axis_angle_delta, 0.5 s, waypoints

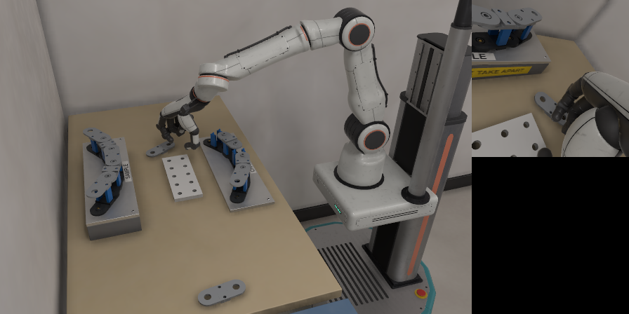R 658 -121 61, 0 1 -100, 64 -77 -1, 30, tips 23 31 157, 23 102 158, 9 62 106, -14 57 94, -31 55 84. Base. Camera 809 1116 828, -22 -81 -55, -96 27 0

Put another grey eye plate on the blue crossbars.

position: 5.3 -7.9 -3.4; rotation: -0.09 -0.10 -0.99 7.5; gripper: 2.9; thumb: 0.0 0.0 0.1; index: 0.0 0.0 0.0; middle: 0.0 0.0 0.1; ring: 0.0 0.0 -0.1; little: 0.0 0.0 0.0
base: 0.0 0.0 0.0
